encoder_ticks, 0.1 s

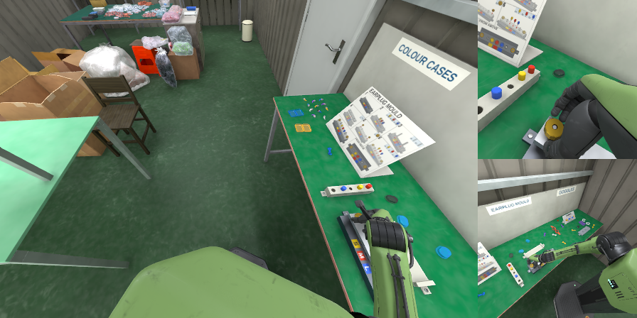R joints -8 29 120 -79 71, 453 -328 76, 24 14 -96, 60 -80 4, 37, tips 15 21 124, 23 73 125, 6 72 125, -10 40 66. Torso joints 746. Base. Camera 117 28 691, 54 23 -81, 39 -92 0
1958,2383,3411,1149,2856,37,15,21,124,23,73,125,6,72,125,-10,40,66,746,0,0,2048

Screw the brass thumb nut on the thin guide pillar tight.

1968,2378,3409,1135,2829,37,15,20,124,23,73,125,6,73,125,-10,41,65,746,0,0,2048
